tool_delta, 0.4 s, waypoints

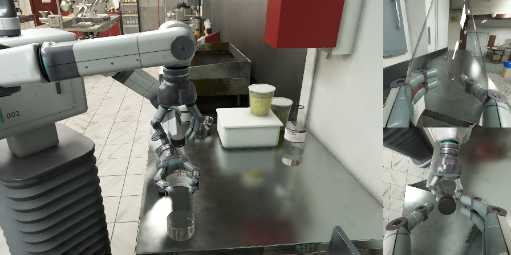R -37 335 667, 0 100 0, 92 0 40, 50, tips 0 -34 145, 12 33 147, -12 33 147. L -28 463 630, 29 5 -96, -96 0 -29, 36, tips 0 29 144, 12 -24 144, -12 -23 144. Camera 648, 0 42 91, 100 1 0

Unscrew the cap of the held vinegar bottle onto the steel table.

R502501499500500500485t500508500i500492500m500492500 L497501500500500500485t500472490i500511498m500518496
